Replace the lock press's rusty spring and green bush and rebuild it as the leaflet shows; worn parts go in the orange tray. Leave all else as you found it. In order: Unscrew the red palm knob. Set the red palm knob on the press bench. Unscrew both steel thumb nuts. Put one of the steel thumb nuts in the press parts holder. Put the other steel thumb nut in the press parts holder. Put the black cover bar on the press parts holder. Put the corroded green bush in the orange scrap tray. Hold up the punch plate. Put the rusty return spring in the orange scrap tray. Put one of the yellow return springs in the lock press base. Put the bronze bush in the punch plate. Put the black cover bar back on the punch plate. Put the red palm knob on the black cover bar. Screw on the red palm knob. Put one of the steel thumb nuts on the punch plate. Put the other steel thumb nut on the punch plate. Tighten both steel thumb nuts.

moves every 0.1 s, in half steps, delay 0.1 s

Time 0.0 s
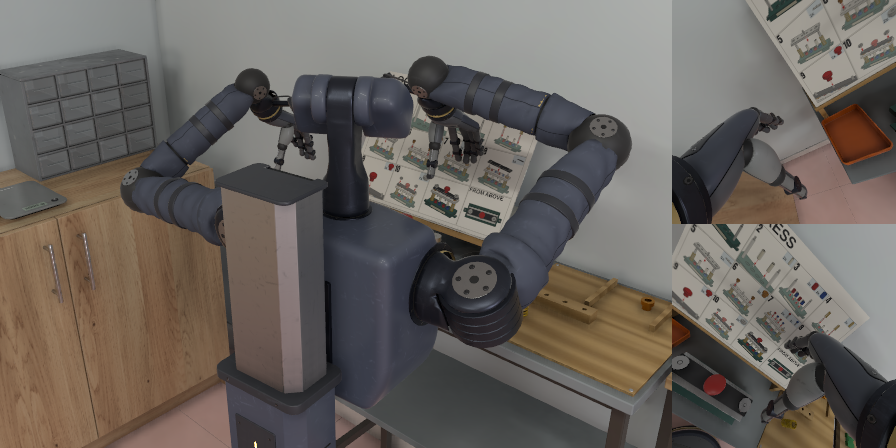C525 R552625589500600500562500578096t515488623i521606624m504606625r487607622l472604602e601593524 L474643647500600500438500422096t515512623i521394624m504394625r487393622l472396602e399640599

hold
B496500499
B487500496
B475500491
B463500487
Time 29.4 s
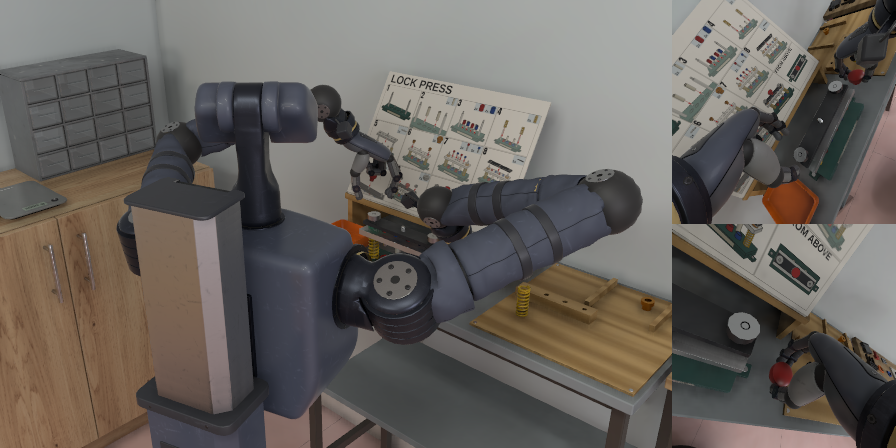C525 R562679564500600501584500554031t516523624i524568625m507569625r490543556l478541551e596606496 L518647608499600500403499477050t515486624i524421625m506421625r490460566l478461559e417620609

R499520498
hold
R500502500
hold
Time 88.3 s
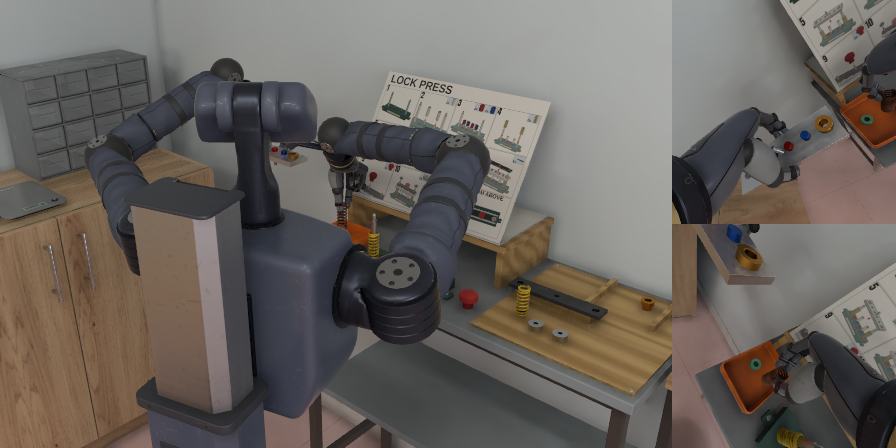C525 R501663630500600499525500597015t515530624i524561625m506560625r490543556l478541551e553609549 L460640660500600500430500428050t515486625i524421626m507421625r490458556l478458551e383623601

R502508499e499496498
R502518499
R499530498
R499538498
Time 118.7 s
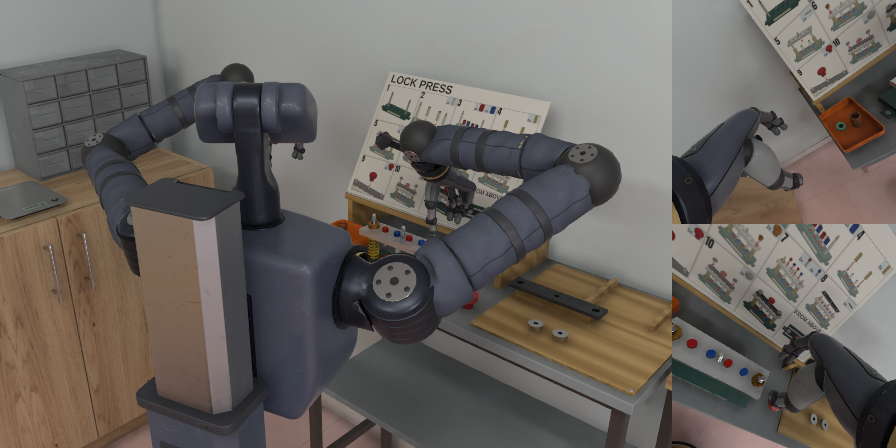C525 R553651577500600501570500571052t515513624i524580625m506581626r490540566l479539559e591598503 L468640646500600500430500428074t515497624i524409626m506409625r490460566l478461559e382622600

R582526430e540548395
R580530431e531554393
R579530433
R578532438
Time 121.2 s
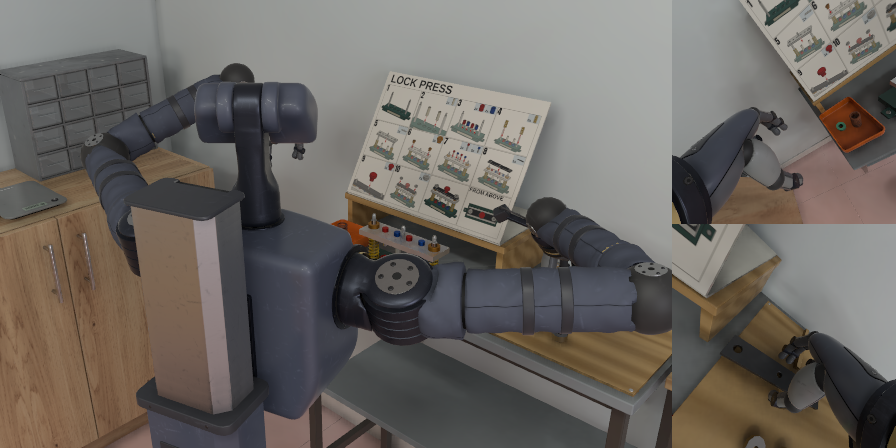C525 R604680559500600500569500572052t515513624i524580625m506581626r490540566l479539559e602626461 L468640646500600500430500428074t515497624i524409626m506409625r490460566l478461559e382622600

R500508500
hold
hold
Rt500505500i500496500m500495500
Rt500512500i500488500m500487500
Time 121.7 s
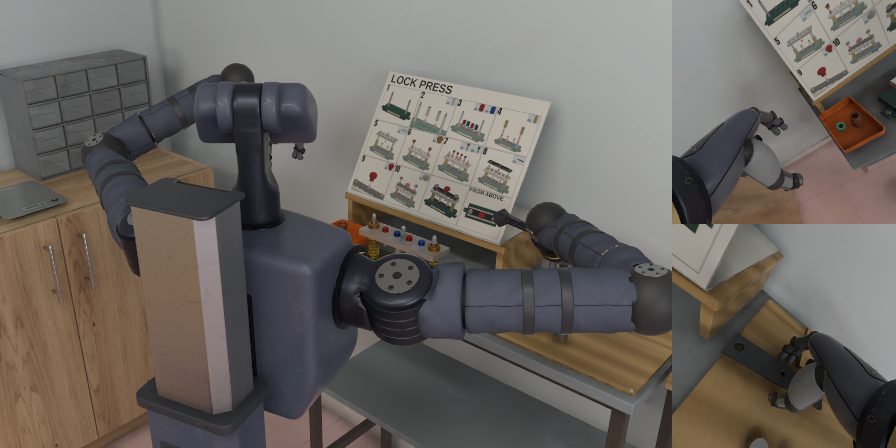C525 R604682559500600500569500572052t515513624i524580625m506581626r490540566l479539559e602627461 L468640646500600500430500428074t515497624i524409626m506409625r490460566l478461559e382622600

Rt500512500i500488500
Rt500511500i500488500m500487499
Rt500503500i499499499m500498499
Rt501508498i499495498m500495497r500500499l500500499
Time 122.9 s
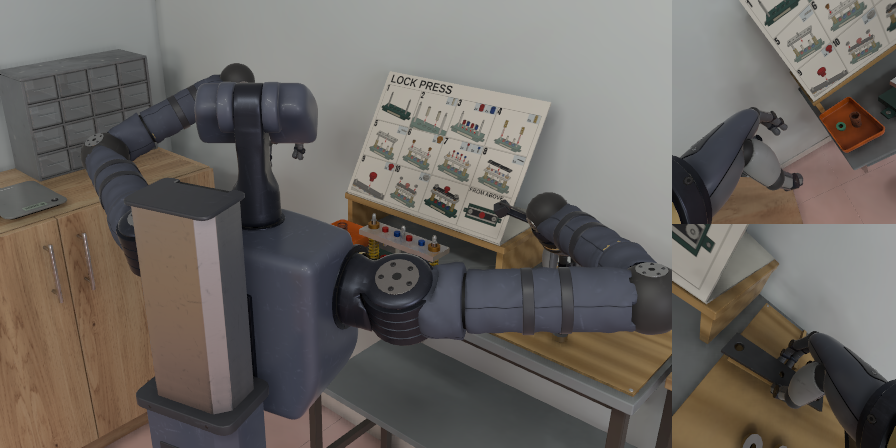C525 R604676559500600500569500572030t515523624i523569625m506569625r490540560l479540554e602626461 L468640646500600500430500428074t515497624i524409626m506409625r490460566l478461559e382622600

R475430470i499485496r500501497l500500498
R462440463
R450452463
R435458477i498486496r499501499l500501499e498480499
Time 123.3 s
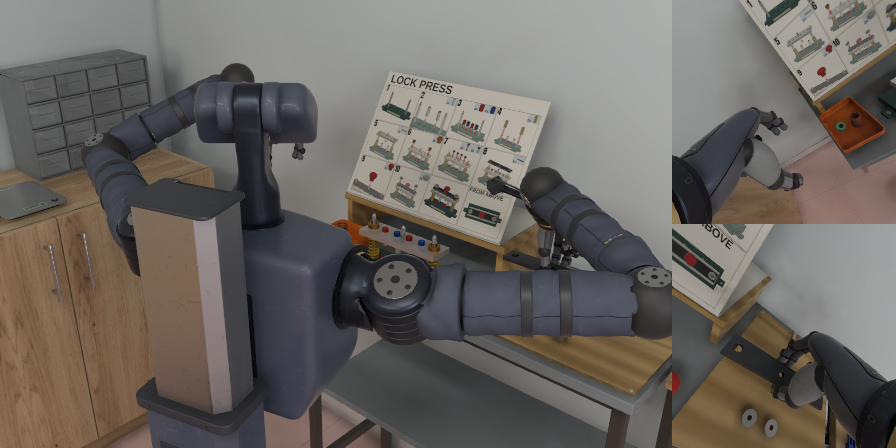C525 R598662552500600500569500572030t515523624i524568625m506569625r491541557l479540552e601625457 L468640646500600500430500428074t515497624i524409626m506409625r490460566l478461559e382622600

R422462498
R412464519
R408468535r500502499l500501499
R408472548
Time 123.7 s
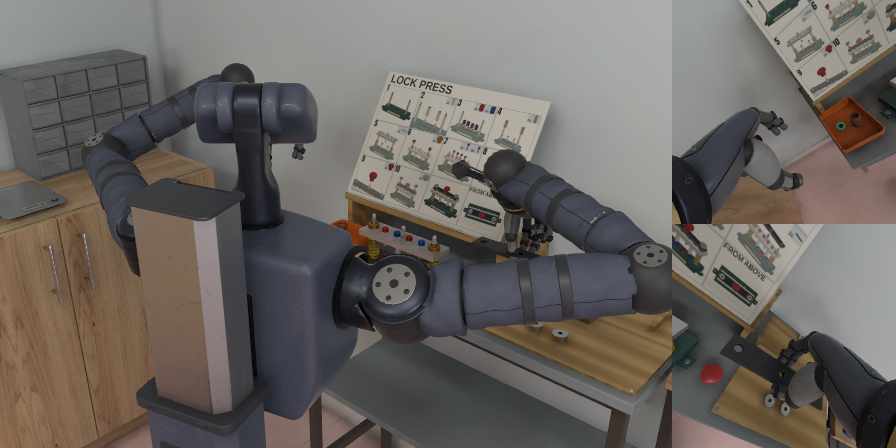C525 R580654553500600500569500572030t515523624i524568625m506569625r490541557l478541552e601619462 L468640646500600500430500428074t515497624i524409626m506409625r490460566l478461559e382622600

R409480553e485432600
R413486561e474434605
R418490568
R419496571
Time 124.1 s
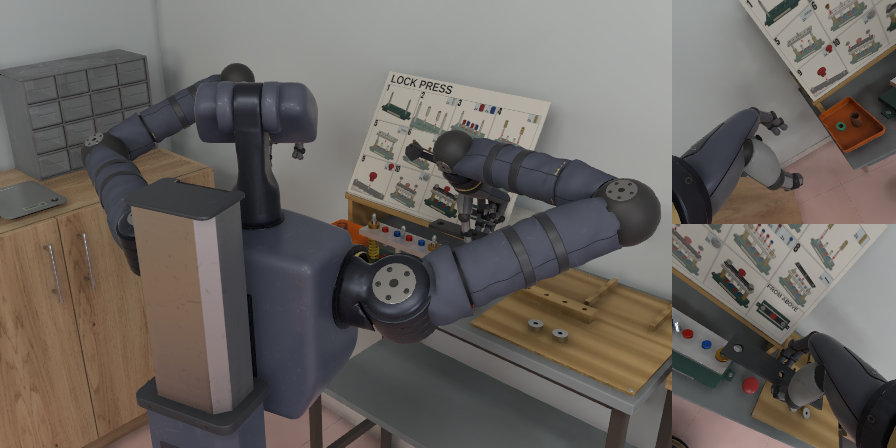C525 R561650566500600500569500572030t515523624i524568625m506569625r490543556l478542551e598604483 L468640646500600500430500428074t515497624i524409626m506409625r490460566l478461559e382622600

R421498573
R424498570
R430498566e446474586
R436502560
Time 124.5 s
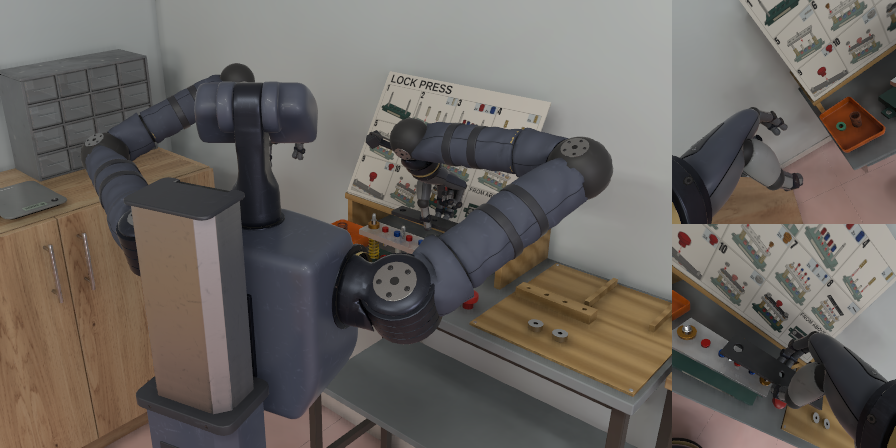C525 R544650581500600499569500572030t515523624i524568625m506569625r490543556l478542551e589597507 L468640646500600500430500428074t515497624i524409626m506409625r490460566l478461559e382622600

R446504551
R459510539
R470516527502502501500
R484518515
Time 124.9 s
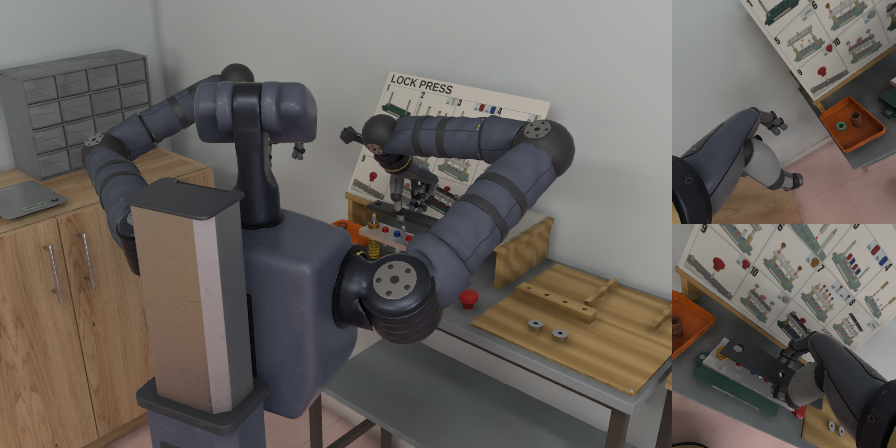C525 R534652592500600500569500572030t515523624i524568625m506569625r490543556l478542551e579594521 L468640646500600500430500428074t515497624i524409626m506409625r490460566l478461559e382622600

R492514507
R499508502
hold
hold
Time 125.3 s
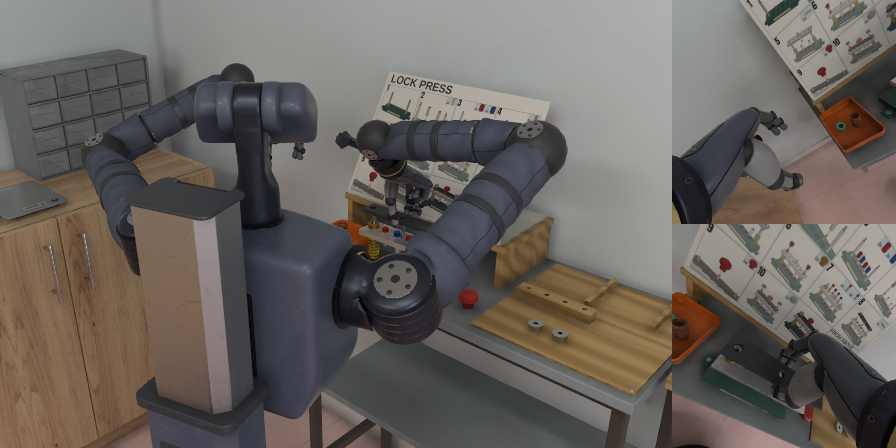C525 R532655593500600500570500572030t515523624i524568625m506569625r490543556l478542551e577596524 L468640646500600500430500428074t515497624i524409626m506409625r490460566l478461559e382622600

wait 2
R500500500
R501504502
R501508502500502500500
R500508500
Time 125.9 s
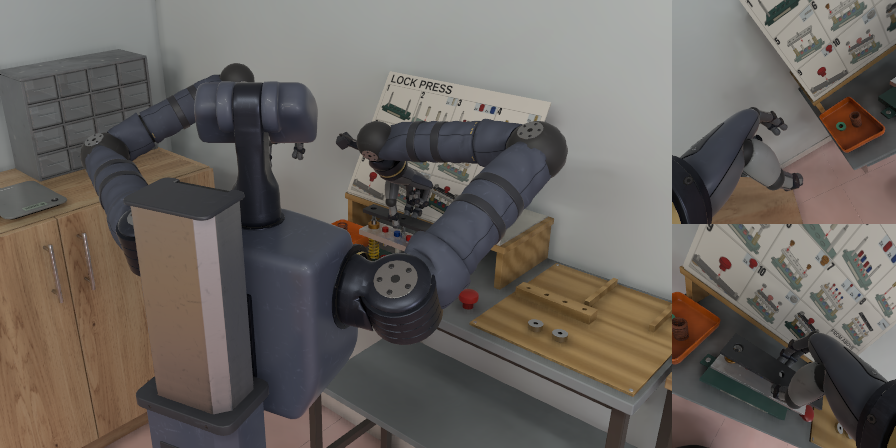C525 R532655594500600500570500572030t515523624i524568625m506569625r490543556l478542551e577596524 L468640646500600500430500428074t515497624i524409626m506409625r490460566l478461559e382622600

R499510498
R499510498
R500510500
R500510500
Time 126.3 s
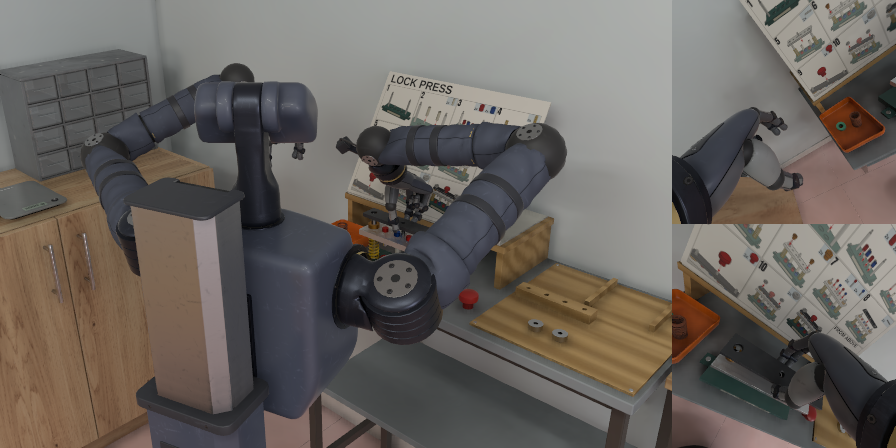C525 R532658594500600500570500571030t515523624i524568625m506569625r490543556l478542551e577597525 L468640646500600500430500428074t515497624i524409626m506409625r490460566l478461559e382622600

R500510500
R500510500
R499510498
R499510498
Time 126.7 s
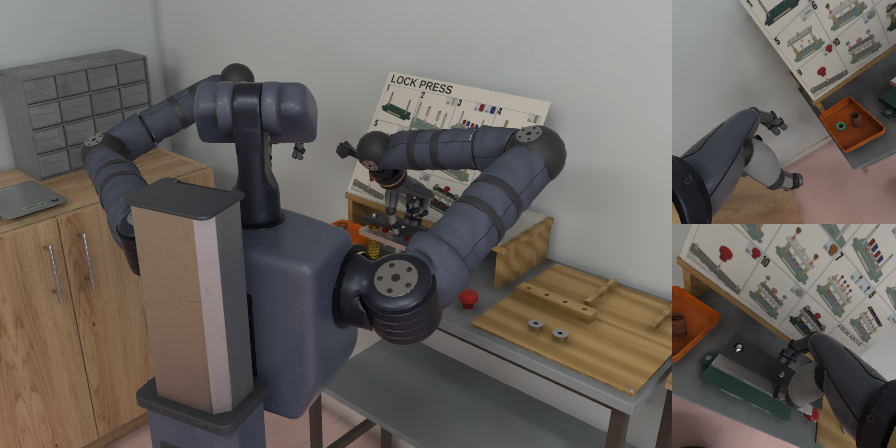C525 R532660594500600500570500571030t515523624i524568625m506569625r490543556l478542551e577598526 L468640646500600500430500428074t515497624i524409626m506409625r490460566l478461559e382622600

R500510500
R500506500
hold
hold
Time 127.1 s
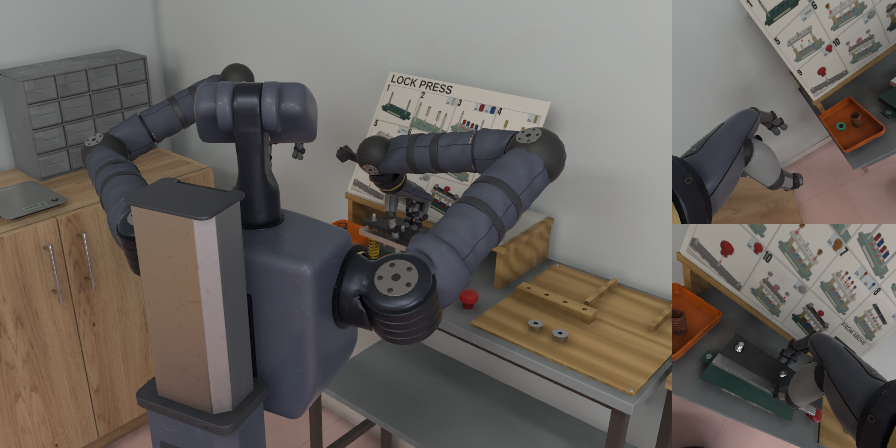C525 R532662594500600500570500571031t514523624i524569625m507569626r490543556l478542551e577599526 L468640646500600500430500428074t515497624i524409626m506409625r490460566l478461559e382622600

Rt501516496i499492498m500492498
R500500500t500501500i500499500m500499500
Rt500499500i500501500m500501500
R499498498t500498500i500503500m500503500
R499490498t500497500i500504500m500504500
R500478500t500494500i500507500m500507500r500499502l500499501
R502464499500502500500t500489500i500511500m500511500r500498504l500498504
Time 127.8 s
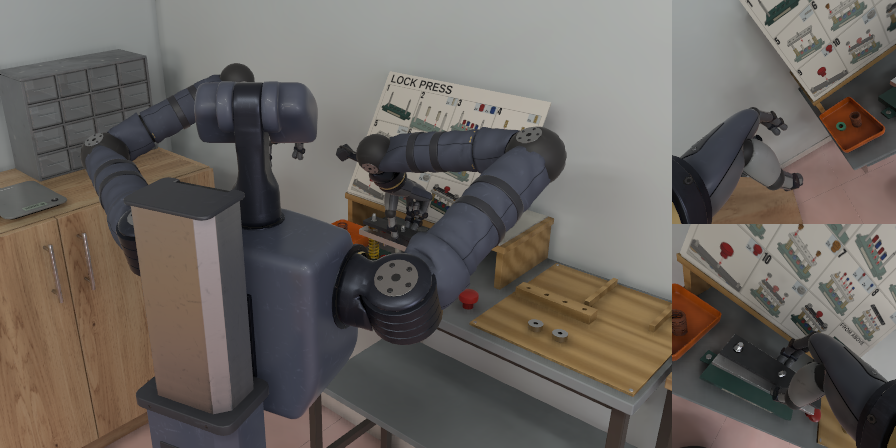C525 R532661594500600500570500571038t514520624i524572626m507573626r490543556l478542551e577599526 L468640646500600500430500428074t515497624i524409626m506409625r490460566l478461559e382622600

R505458494500506500500t501491500r500499503l501497504
R513458486500510500500t501495500r500499506l501498505
R522464477500512500500r500499505l500500503
R536474467500514500500r500500504l500500503e515482464
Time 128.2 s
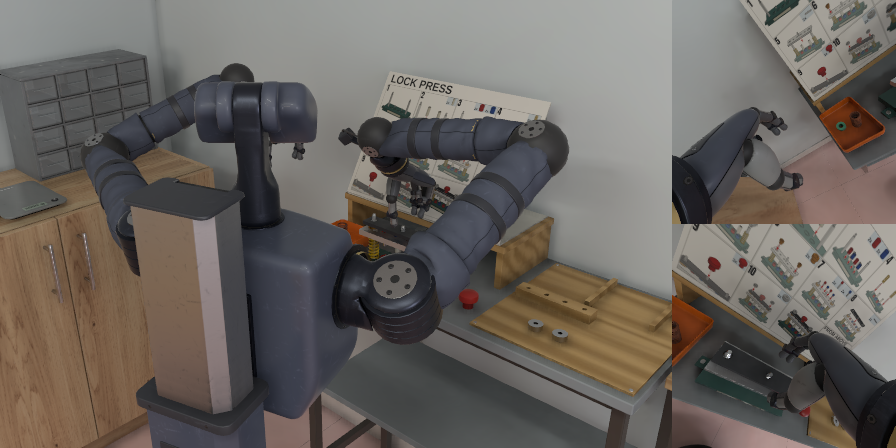C525 R534652592500600501574500567057t515511624i524582626m507583626r490541561l479539556e577595523 L468640646500600500430500428074t515497624i524409626m506409625r490460566l478461559e382622600

R545484456500518500500r500500502
R557496444500520500500r500500502l501500502
R564504440498522499500
R562512442498522499500
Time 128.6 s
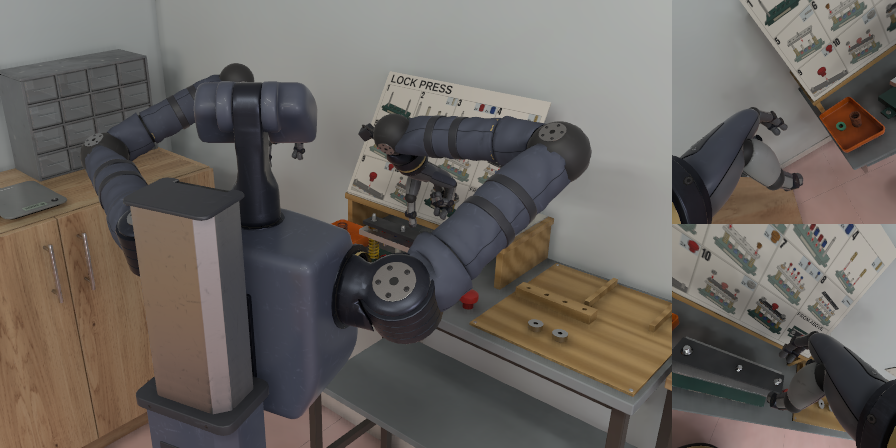C525 R545650581500600501582500557057t515511624i524583625m507583626r490541565l479539558e583593514 L468640646500600500430500428074t515497624i524409626m506409625r490460566l478461559e382622600

R553520447500522500500r500500501l500500501
R545534454500520500500
R541546461498520499500
R534554467498518499500
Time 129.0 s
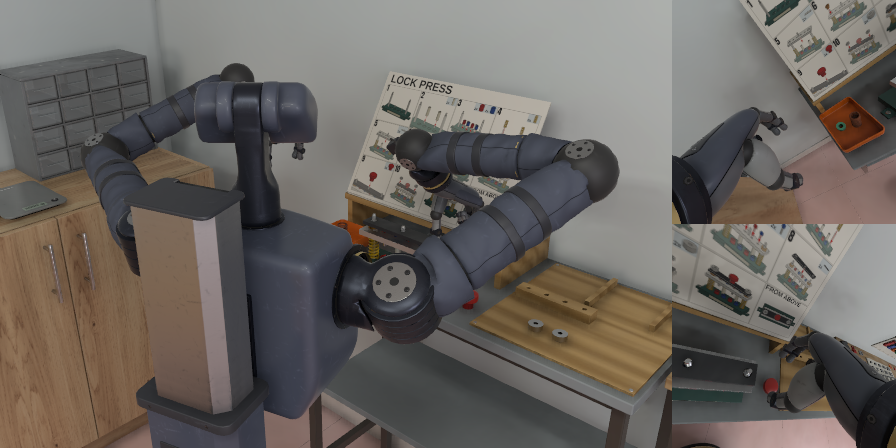C525 R556655570500600501590500543057t515511624i524583625m507583626r490540566l479539560e590597504 L468640646500600500430500428074t515497624i524409626m506409625r490460566l478461559e382622600

R528556473500518500500e514522490
R519552480500516500500e508516498
R513544486500512500500
R508532493500508500500
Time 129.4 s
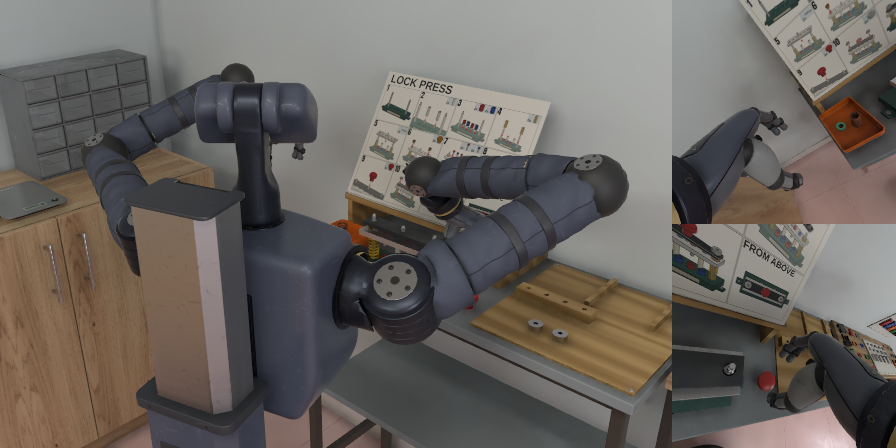C525 R561667565500600500595500531057t515511624i524583625m507583626r490540566l479539560e593602501 L468640646500600500430500428074t515497624i524409626m506409625r490460566l478461559e382622600

R505520496500506500500
R501510498
hold
hold
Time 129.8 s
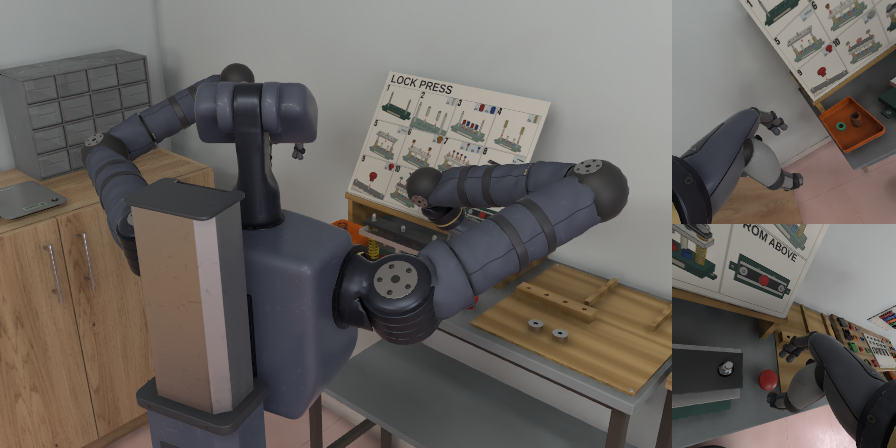C525 R562671564500600500596500528057t515511624i524583625m507583626r490540566l479539560e594604502 L468640646500600500430500428074t515497624i524409626m506409625r490460566l478461559e382622600

hold
R500508500
R500518500
R499530498
R499538498
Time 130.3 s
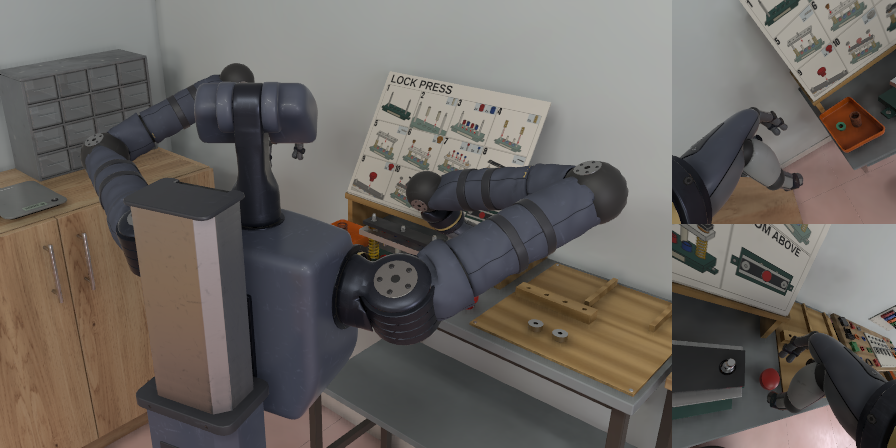C525 R562673564500600500596500528057t515511624i524583625m507583626r490540566l479539560e594605503 L468640646500600500430500428074t515497624i524409626m506409625r490460566l478461559e382622600

R499540498
R499536498
R499526498498500501500
R499516498
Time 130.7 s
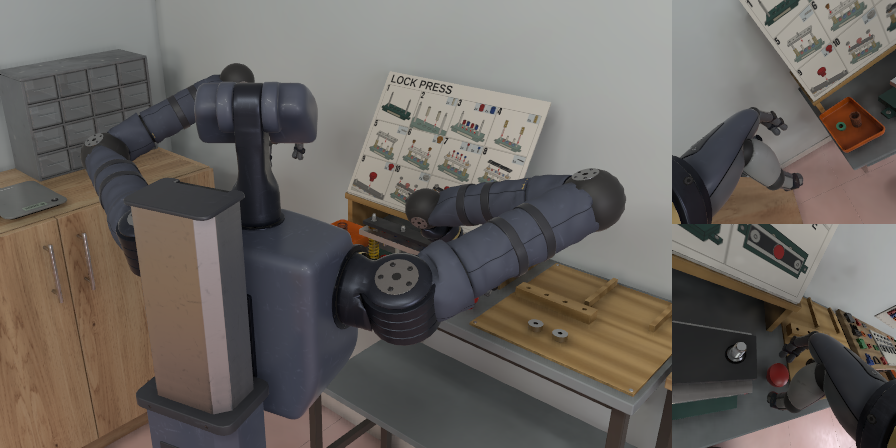C525 R562682564500600500596500528057t515511624i524583625m507583626r490540566l479539560e595609505 L468640646500600500430500428074t515497624i524409626m506409625r490460566l478461559e382622600

R502508499
hold
hold
hold
Rt500509500i500492500m500491499
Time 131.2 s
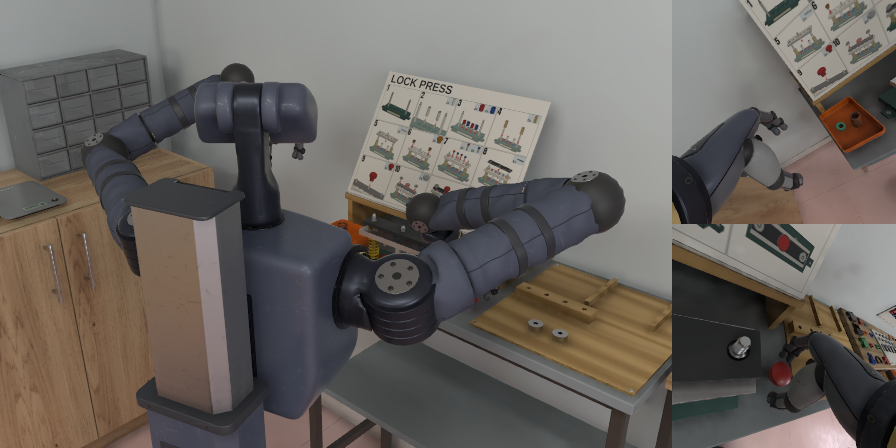C525 R562683564500600499596500528057t515511624i524583625m507583626r490540566l479539560e595610506 L468640646500600500430500428074t515497624i524409626m506409625r490460566l478461559e382622600

Rt500512500i500488500m500487499
Rt500512500i500488500m500487500
Rt500510500i499487500m500488500
Ri499494500m500496500
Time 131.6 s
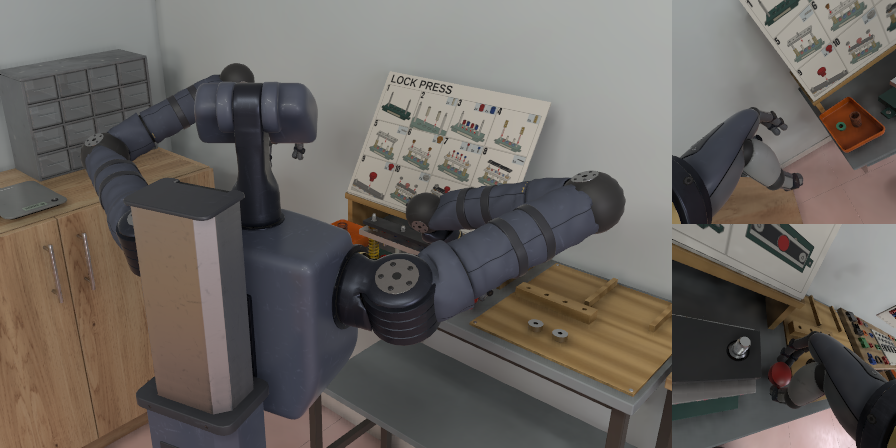C525 R562683564500600500596500528035t515521625i524571626m507571626r490540566l479539560e595610506 L468640646500600500430500428074t515497624i524409626m506409625r490460566l478461559e382622600

Rt500502499i499498499
Rt501512497i499496498m499496498r500500498l500500498
Rt502520494i499492497m499491496r500500497l501500497
R499494498t502522494i499490497m499490496
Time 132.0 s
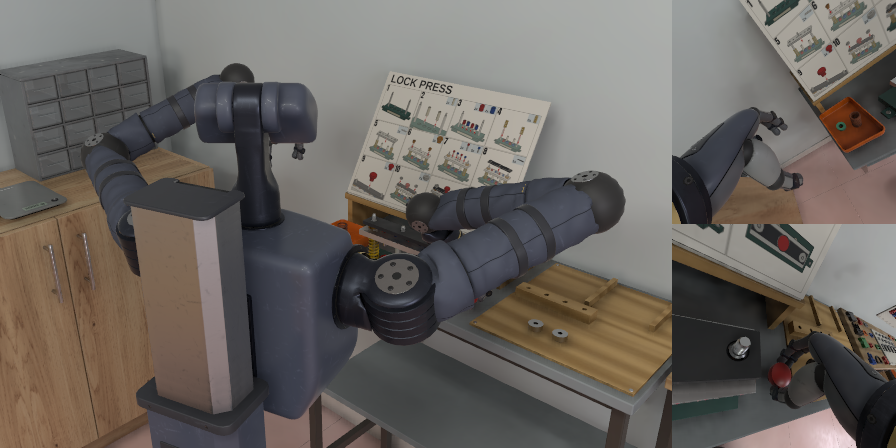C525 R562683564500600500596500528032t515522624i524569625m506569626r490541565l478539559e595610506 L468640646500600500430500428074t515497624i524409626m506409625r490460566l478461559e382622600

R499482498t501522494i499488497m500489496r500500497l501501497
R498466501502494499500r500500497
R497450503500482500500l500500498
R493434506500472500500r500500497l500500498
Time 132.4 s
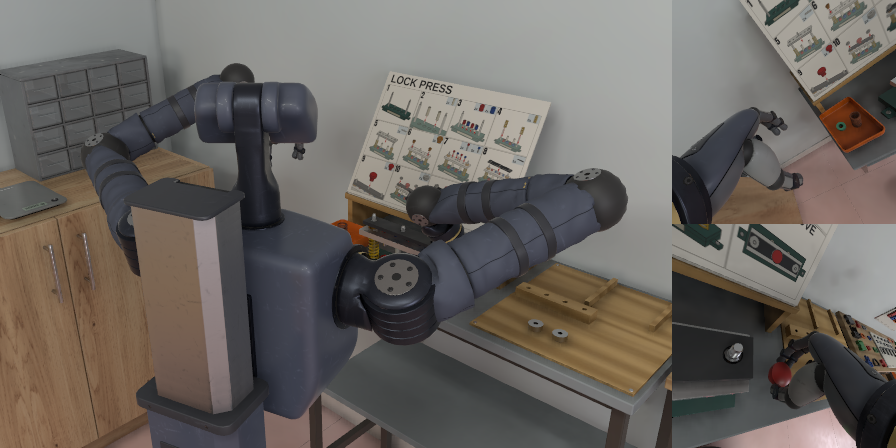C525 R562678564500600500595500531031t515523624i524568625m506569625r490540561l479540555e595609504 L468640646500600500430500428074t515497624i524409626m506409625r490460566l478461559e382622600

R490424509500466500500e499466461
R486420515500462500500r500501497l500501498
R479420521500462500500
R472428527500464500500
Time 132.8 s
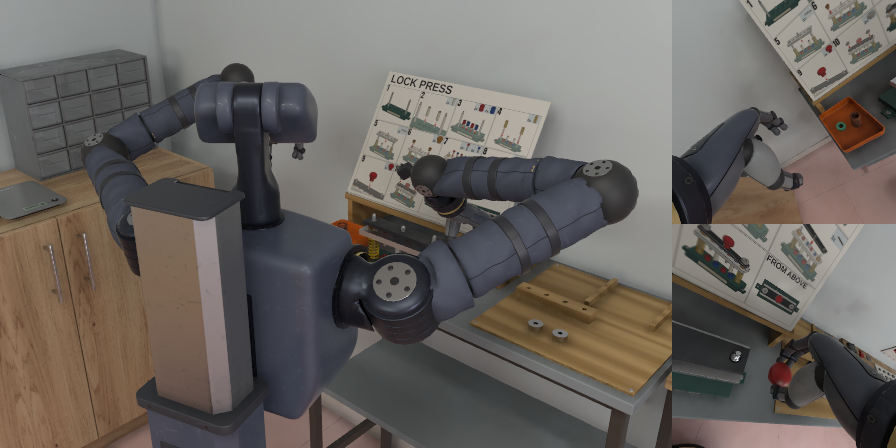C525 R560662566500600500584500555031t515523624i524568625m506569625r490541558l479540553e595602496 L468640646500600500430500428074t515497624i524409626m506409625r490460566l478461559e382622600

R469438530500466500500r499501498l500501498
R463450538500466500500
R455462544500466500500
R446474551501464502500e480484537
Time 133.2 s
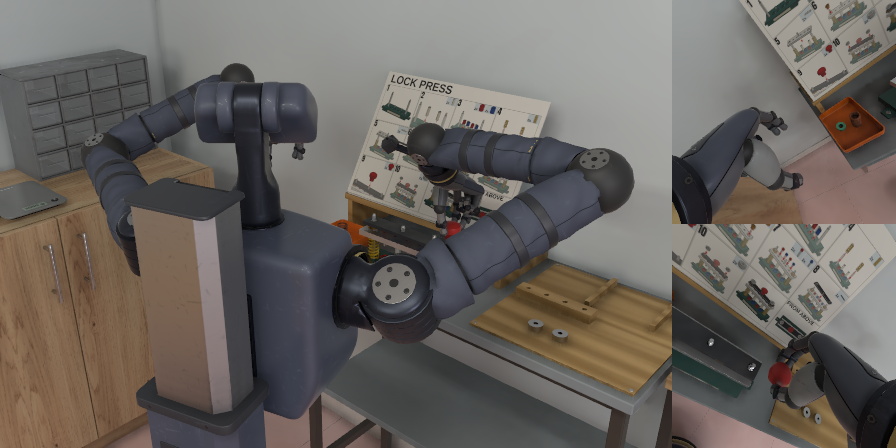C525 R552649574501600500567500574031t515523624i524568625m506569625r490542556l478542551e593598496 L468640646500600500430500428074t515497624i524409626m506409625r490460566l478461559e382622600

R443484556501464502500e479488542
R444492558500464500500e478496548
R443500556500464500500e479502550
R450506550502468501500
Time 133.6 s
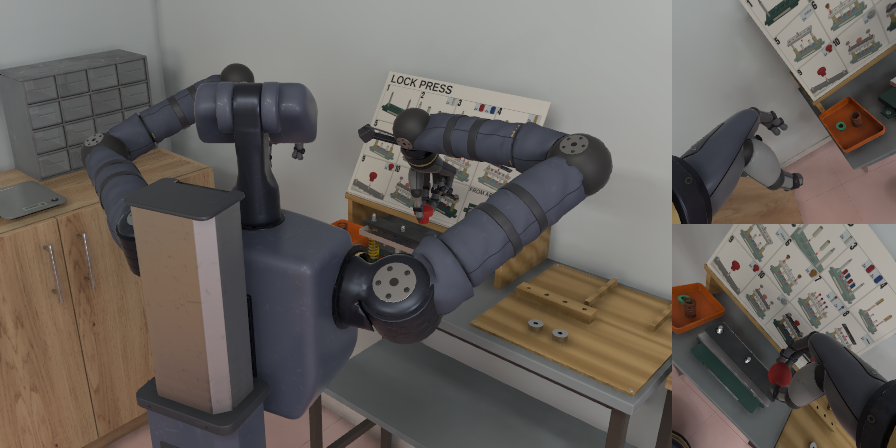C525 R540646586501600499544501590031t515523624i524568625m506569625r490542556l478542551e588595506 L468640646500600500430500428074t515497624i524409626m506409625r490460566l478461559e382622600

R461514538502474501500
R476520524501480502500
R489520512500486500500
R495514504502492499500
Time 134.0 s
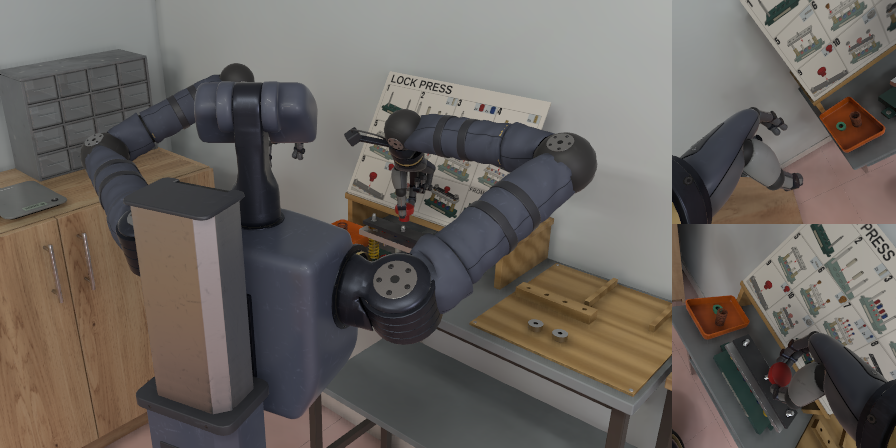C525 R532649593500600499527501596031t515523624i524568625m506569625r490542556l478542551e585598514 L468640646500600500430500428074t515497624i524409626m506409625r490460566l478461559e382622600

hold
hold
hold
R502500499
R502502501
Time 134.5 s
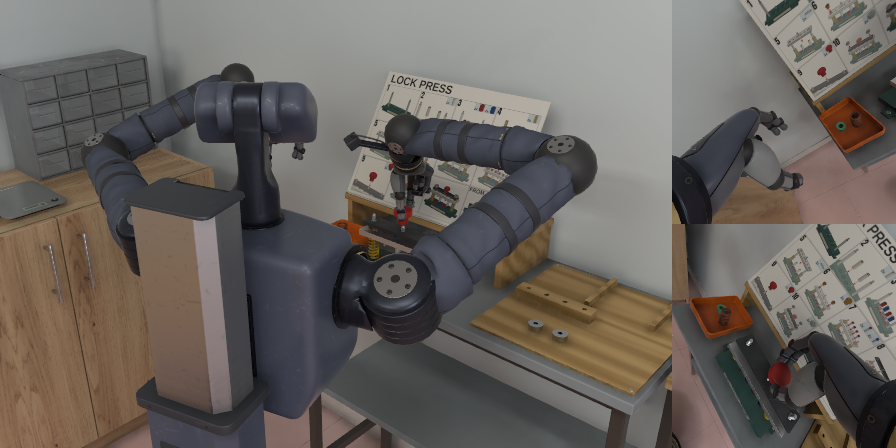C525 R532651593500600500524500597031t515523624i524568625m506569625r490542556l478542551e586599514 L468640646500600500430500428074t515497624i524409626m506409625r490460566l478461559e382622600

R501506502
R500510500
R500512500
R500510500
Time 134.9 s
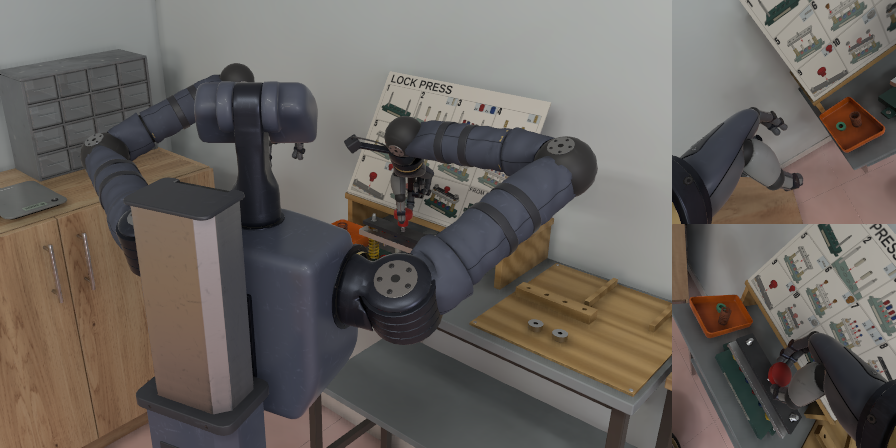C525 R532652594500600500524500597031t515523624i524568625m506569625r490542556l478542551e586599515 L468640646500600500430500428074t515497624i524409626m506409625r490460566l478461559e382622600

R499510498
hold
hold
R500500500
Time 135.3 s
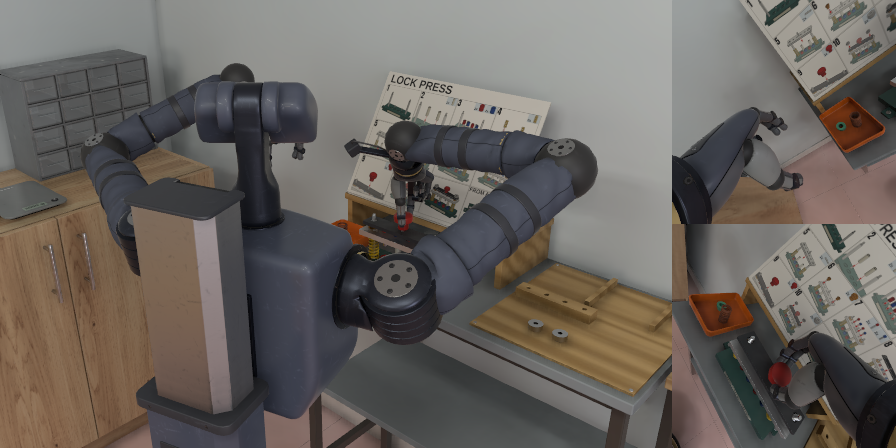C525 R532654594500600500525500597031t515523624i524568625m506569625r490542556l478542551e586600515 L468640646500600500430500428074t515497624i524409626m506409625r490460566l478461559e382622600

hold
R500500500500504500500
R500500500500528500500
R500500500500556500500
R500500500500568500500e451466539
R500498500500566500500
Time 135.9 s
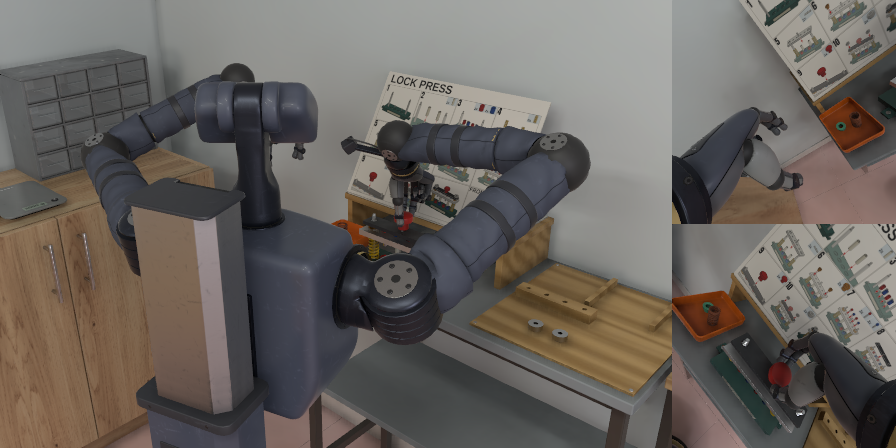C525 R532654594500600500544500590031t514523624i524568625m506569625r490542556l478542551e583598518 L468640646500600500430500428074t515497624i524409626m506409625r490460566l478461559e382622600

R500496500500540500500t504521495r500501499
R500492500499514498500
hold
hold
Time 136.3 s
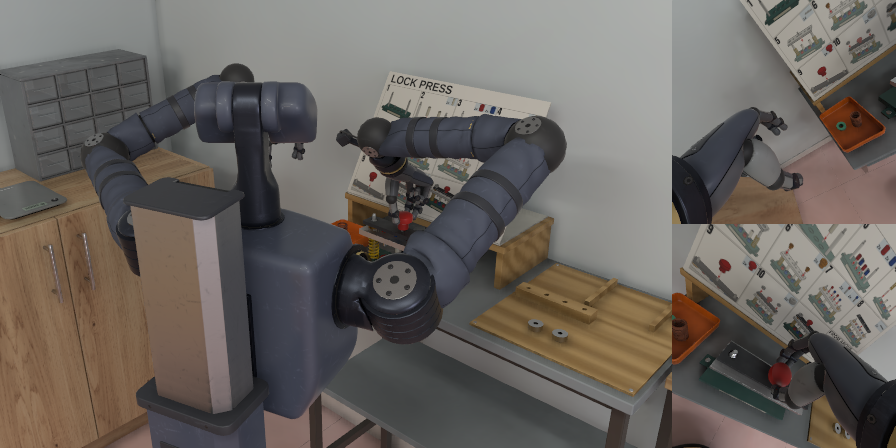C525 R532654594500600499570500572031t515522624i524568625m506569625r490542556l478542551e576594524 L468641646500600500430500428074t515497624i524409626m506409625r490460566l478461559e382622600

hold
R499498498
hold
hold
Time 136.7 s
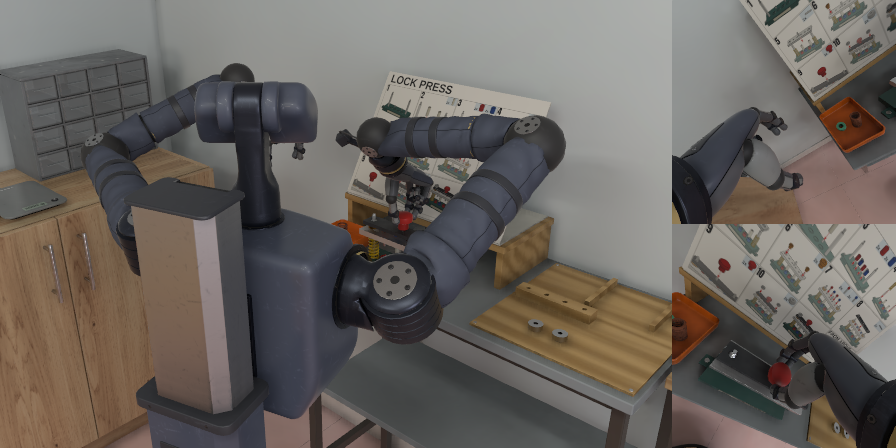C525 R532654594501600500570500572031t515522624i524568625m506569625r490543556l478542551e576594524 L468640646500600500430500428074t515497624i524409626m506409625r490460566l478461559e382622600

hold
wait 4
R500500500t502516497i498492499m500492498
Rt501505499i499498499m500498499
Rt500499500i500501500m500501500
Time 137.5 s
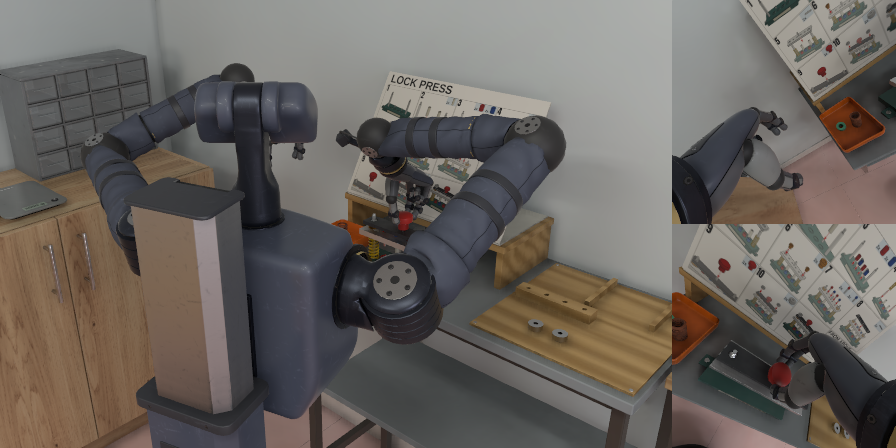C525 R532654594500600500570500572032t515522624i524569626m506569626r490543556l478542551e576594524 L468640646500600500430500428074t515497624i524409626m506409625r490460566l478461559e382622600

R499500498t500498500i500502500m500502500
Rt500497500i500503500m500503500
Rt500496500i500505500m500505500r500500501
Rt500490500i500513500m500513500r500497503l500499501
Ri500511500m500510500r500498506l501498505
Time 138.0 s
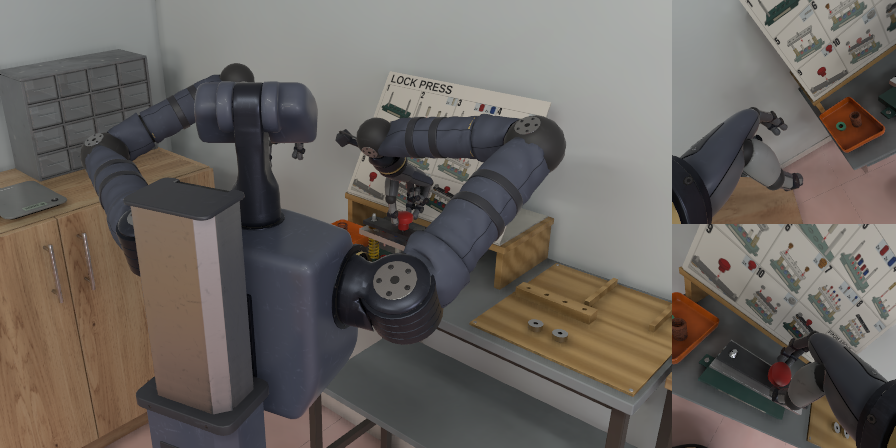C525 R532654594501600500570500572041t515518624i524574625m506574626r490542556l478542551e576594524 L468640646500600500430500428074t515497624i524409626m506409625r490460566l478461559e382622600

Rt500494500i500507500r500499504l500498504
Rr500500507l501498504
Rl501498503
Rl501499503
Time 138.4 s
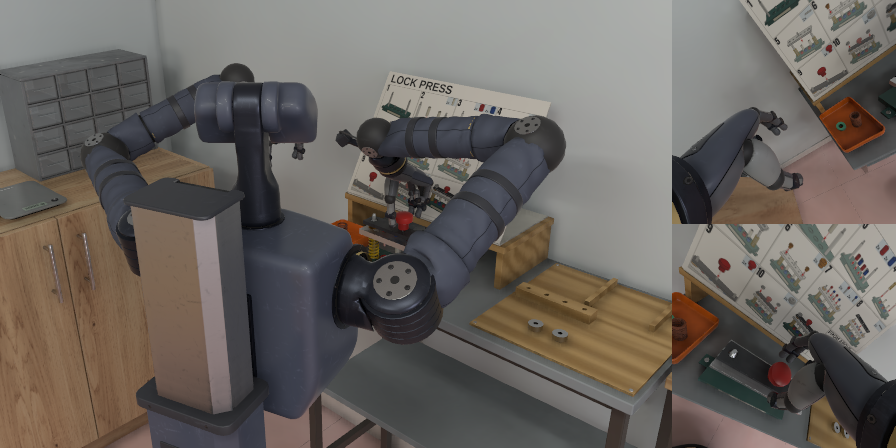C525 R532654594501600500570500572057t515510624i524583626m506583626r490540563l479539556e576594524 L468640646500600500430500428074t515497624i524409626m506409625r490460566l478461559e382622600

R495500497r500500502
R479500492
R472500481l500501501
R496500464
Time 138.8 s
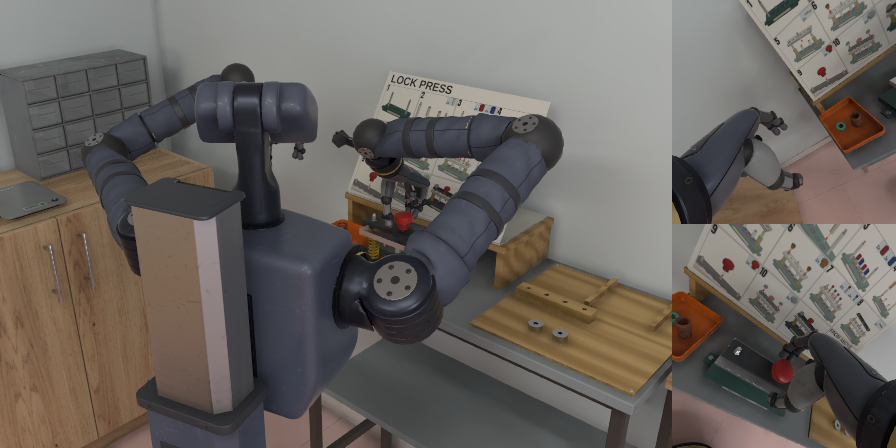C525 R530654592500600500570500572058t515510624i524583626m506583626r490540566l479538558e575593524 L468640646500600500430500428074t515497624i524409626m506409625r490460566l478461559e382622600

R519500451501500502500
R519502451i499497500m500496499l500500501
R502500456i498492500
R477500469i498490500
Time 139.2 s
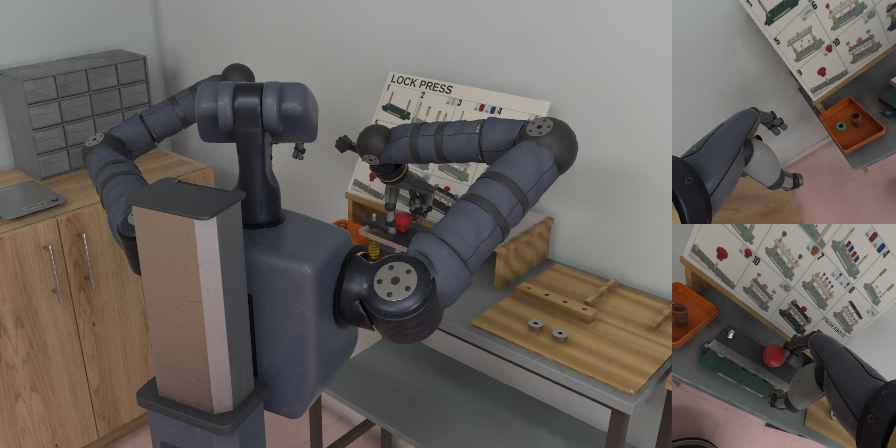C525 R532654583500600500570500572061t515510624i524589625m506583625r490540566l479539559e579593519 L468640646500600500430500428074t515497624i524409626m506409625r490460566l478461559e382622600

R456500484i499490500m500501500
R446500501i500490500
R441498519i502493500
R448502536i502499500
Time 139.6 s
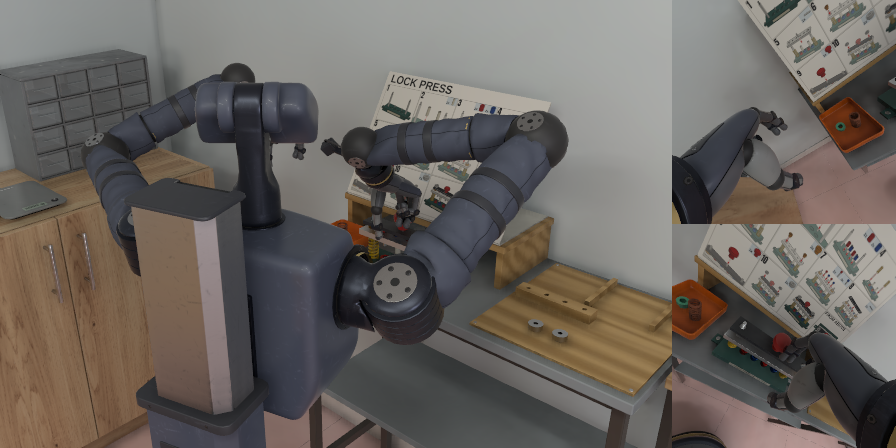C525 R523654581500600500570500571055t515510624i522578625m506583625r490540566l479539560e576591522 L468640645500600500430500428074t515497624i524409626m506409625r490460566l478461559e382622600

R460504547i501503500
R490506551i501505500m502503501
R520506546e498508507
R537502529m501503501
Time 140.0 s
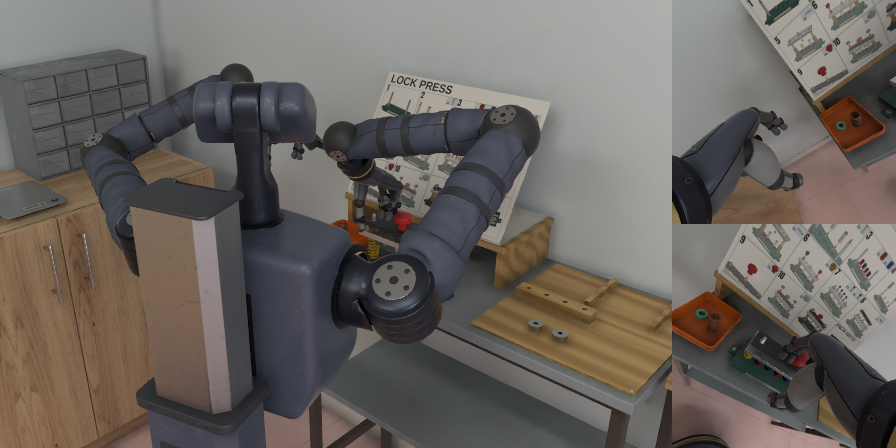C525 R518654590500600500570500572056t515510624i523581625m507582625r490540566l479539560e568591530 L467641646500600500430500428074t515497624i524409626m506409625r490460566l478461559e382622600

R546498508
R547500489m499502500
R549502475m498501500
R543500461
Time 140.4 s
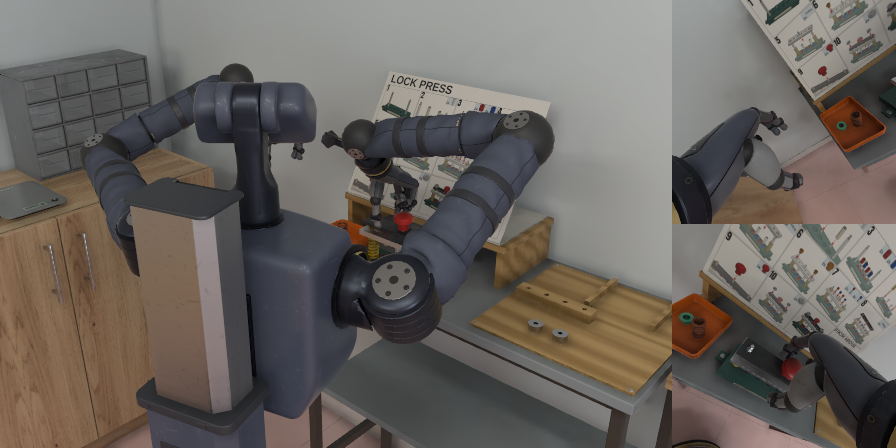C525 R526654592500600500569500572060t515510624i523583625m509589626r490540566l479539560e573592526 L467641646500600500430500428074t515497624i524409626m506409625r490460566l478461559e382622600

R530498454m497494499
R512498455m498495499
R495500462i499492501m499498500
R475500472i499491500
